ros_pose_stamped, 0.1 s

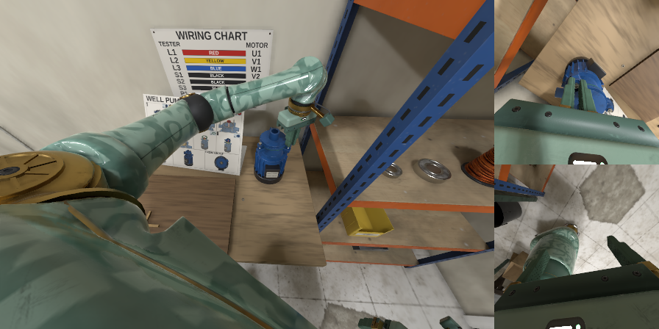R 258 -288 -13, 0 -1 -100, -12 -99 1, 110. L 545 172 213, 0 0 -100, -90 43 0, 9. Base. Head 36 50. Camera 121 45 592, 52 38 -77, 59 -81 0
right_pose: {position: {x: 0.2581, y: -0.2881, z: -0.0129}, orientation: {x: 0.998, y: -0.059, z: -0.001, w: 0.004}}
right_gripper: {position: 0.1100}
left_pose: {position: {x: 0.5450, y: 0.1722, z: 0.2129}, orientation: {x: -0.533, y: 0.846, z: 0.001, w: 0.000}}
left_gripper: {position: 0.0091}
base: {forward: 0.0000, left: 0.0000, turn_left: 0.000}
head: {pan: 0.630, tilt: 0.873}

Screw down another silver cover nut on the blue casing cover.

right_pose: {position: {x: 0.2578, y: -0.2880, z: -0.0129}, orientation: {x: 0.998, y: -0.059, z: -0.001, w: 0.004}}
left_pose: {position: {x: 0.5461, y: 0.1713, z: 0.2134}, orientation: {x: -0.703, y: 0.711, z: 0.001, w: 0.000}}
left_gripper: {position: 0.0241}
base: {forward: 0.0000, left: 0.0001, turn_left: 0.000}
